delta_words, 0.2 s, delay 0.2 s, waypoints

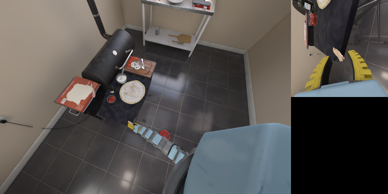R -133 950 153, -68 60 43, 70 70 14, 49. Base. Camera 1696, 0 91 42, 100 0 0

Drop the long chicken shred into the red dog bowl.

R left 4 away 2 tipnear 20 cw 18 tipleft 13 close 11 B500500500
